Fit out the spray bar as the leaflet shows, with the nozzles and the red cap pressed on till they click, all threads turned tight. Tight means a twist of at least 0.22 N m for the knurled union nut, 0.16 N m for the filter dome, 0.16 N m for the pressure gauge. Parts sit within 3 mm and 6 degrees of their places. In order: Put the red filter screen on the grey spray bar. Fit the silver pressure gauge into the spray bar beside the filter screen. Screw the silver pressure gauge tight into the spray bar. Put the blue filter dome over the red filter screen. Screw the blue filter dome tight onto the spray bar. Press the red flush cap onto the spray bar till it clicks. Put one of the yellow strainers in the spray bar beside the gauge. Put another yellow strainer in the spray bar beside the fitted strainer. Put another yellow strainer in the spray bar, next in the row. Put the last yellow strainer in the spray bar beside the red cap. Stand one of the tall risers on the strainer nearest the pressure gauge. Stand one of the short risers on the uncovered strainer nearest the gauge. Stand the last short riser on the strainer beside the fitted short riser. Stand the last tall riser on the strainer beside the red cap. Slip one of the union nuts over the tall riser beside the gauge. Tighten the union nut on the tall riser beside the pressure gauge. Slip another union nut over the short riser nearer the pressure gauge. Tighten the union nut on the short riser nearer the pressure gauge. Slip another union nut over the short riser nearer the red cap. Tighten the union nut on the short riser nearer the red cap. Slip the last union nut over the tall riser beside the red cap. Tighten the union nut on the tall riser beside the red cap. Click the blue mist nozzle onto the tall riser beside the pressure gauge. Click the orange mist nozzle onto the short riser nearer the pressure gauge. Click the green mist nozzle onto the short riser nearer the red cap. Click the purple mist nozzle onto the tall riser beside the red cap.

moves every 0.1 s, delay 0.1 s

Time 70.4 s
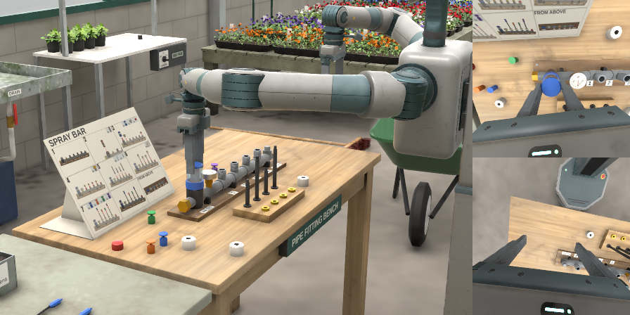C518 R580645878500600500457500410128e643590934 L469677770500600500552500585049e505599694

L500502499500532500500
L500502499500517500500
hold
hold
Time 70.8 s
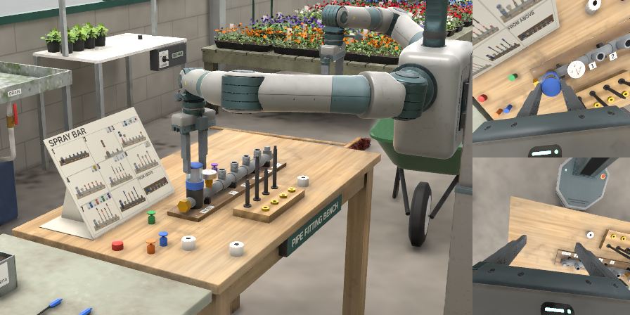C518 R580645878500600500457500410128e643590934 L469677770500600500574500568049e504599694

hold
L500501499500500500512
Le500497502
L500501499
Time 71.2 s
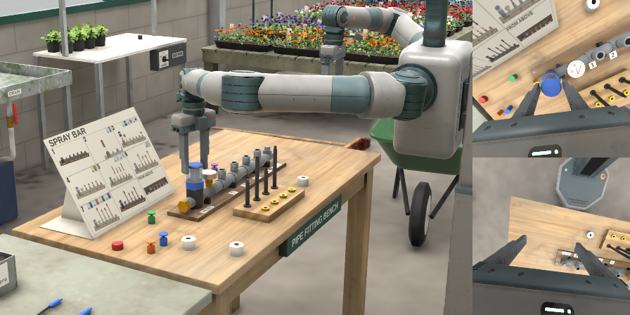C518 R580645878500600500457500410128e643590934 L469678770500600500574500567061e504600694

L501498499500490501500
L502497499500476500500
L501497499500458500500
L501498499501443500500e499498503
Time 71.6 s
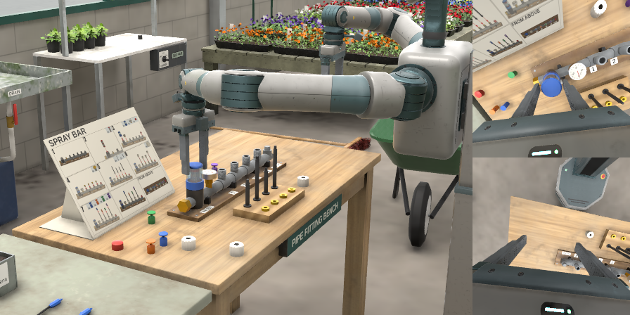C518 R580645878500600500457500410128e643590934 L469677770500600500558500582061e505599694

L501499500500433500500
L501499500500429500500
L501499500500427500500e500497502
L501499499500426500500
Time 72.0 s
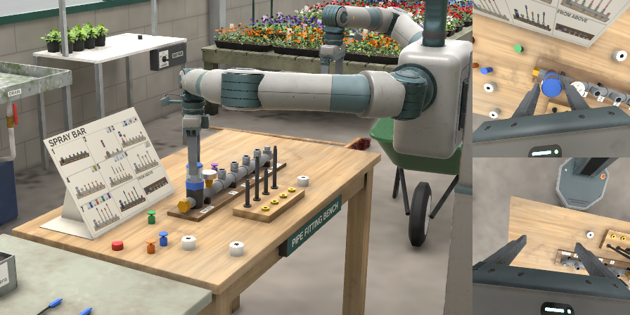C518 R580645878500600500457500410128e643590934 L469677770500600500485500599061e505598694

L501499499500426500500
L501499499500426500500e500497502
L501499499500426500500
L501499500500426500500e500495503
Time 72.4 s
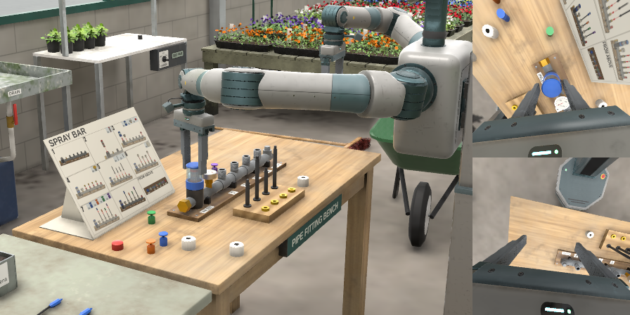C518 R580645878500600500457500410128e643590934 L469677770500600500417500556061e505597694

L501499500500426500500
L501499500500426500500e499494506
L501499499500426500500
L501498499500426500500
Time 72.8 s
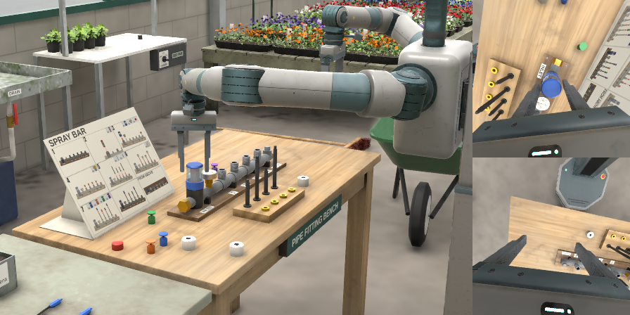C518 R580645878500600500457500410128e643590934 L469677770500600500403500476061e505595694

L501499499500426500500e500496503
L501499499500425500500
L501499500500425500500e500495504
L501499500500426500500
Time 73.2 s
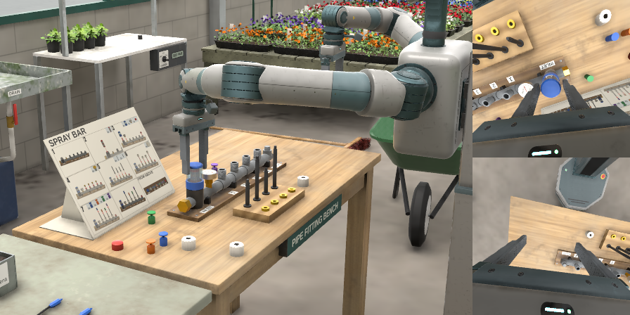C518 R580645878500600500457500410128e643590934 L469677770500600500462500407061e505593694

L500499500501426500500e500494504
L500499499501426500500
L501499499501426500500
L501499499500426500500e500495504
